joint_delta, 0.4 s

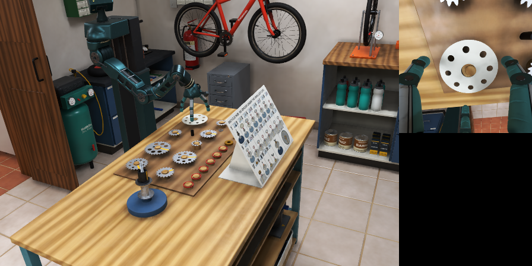R joints -89 49 82 33 -103 141, 28 544 68, 0 0 -100, 81 -59 0, 148, tips 0 -83 152, 73 42 153, -72 42 153. Torso joints 556. Base. Camera 1562 1526 849, -76 -47 -45, -50 86 -7

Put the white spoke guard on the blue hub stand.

R511483464494545473500i500500500m500499500 B500500500
